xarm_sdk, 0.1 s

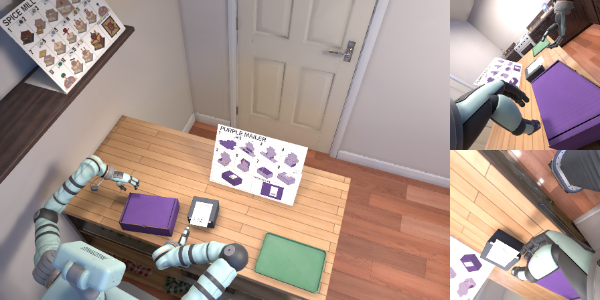R 446 -53 1025, 99 8 -6, -8 17 -98, 26, tips 12 20 104, 17 59 105, 4 58 105. L 498 267 1056, 7 -13 -99, -49 86 -15, 38, tips 13 -14 104, 18 -64 105, 3 -65 105. Base. Camera -77 -545 2446, 54 30 -79, 46 -89 -3
right.set_servo_cartesian([445.8, -52.6, 1024.5, -93.7, 10.0, -86.2])
right.set_gripper_position(271)
right.move_thumb(12.4, 20.2, 104.4)
right.move_index(17.5, 58.8, 105.0)
right.move_middle(3.6, 58.3, 104.9)
left.set_servo_cartesian([498.0, 267.2, 1055.9, -171.3, 0.0, -150.4])
left.set_gripper_position(399)
left.move_thumb(12.7, -14.0, 104.2)
left.move_index(17.6, -64.3, 104.9)
left.move_middle(3.5, -64.6, 105.1)
base.move(0.0, 0.0, 0.0)

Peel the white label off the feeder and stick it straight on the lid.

right.set_servo_cartesian([453.9, -69.8, 1012.2, -90.9, 2.3, -78.1])
right.set_gripper_position(276)
right.move_thumb(12.2, 19.8, 104.2)
right.move_index(17.5, 59.0, 105.0)
right.move_middle(3.7, 58.5, 105.0)
left.set_servo_cartesian([484.8, 269.1, 1061.3, -173.1, -0.2, -147.8])
left.set_gripper_position(404)
left.move_thumb(12.9, -14.0, 104.1)
left.move_index(17.5, -64.8, 104.7)
left.move_middle(3.2, -64.9, 105.1)
base.move(0.0, 0.1, 0.0)
